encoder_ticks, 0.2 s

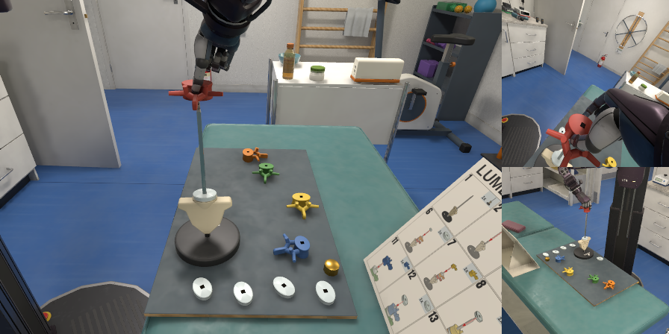R joints 23 81 -35 119 112 -60 -32, 336 -227 370, -27 15 -95, 49 87 0, 19, tips 13 18 105, 13 61 105, 6 37 53, -8 36 47, -18 35 43. Torso joints 808. Base. Camera 112 -693 525, 50 69 -53, 82 -58 2
2315,2967,1645,3401,3319,1366,1685,19,13,18,105,13,61,105,6,37,53,-8,36,47,-18,35,43,808,0,0,2048

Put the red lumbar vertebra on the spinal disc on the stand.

2301,2948,1634,3383,3305,1369,1657,4,15,35,101,15,44,101,6,38,53,-8,35,47,-18,35,43,808,0,0,2048
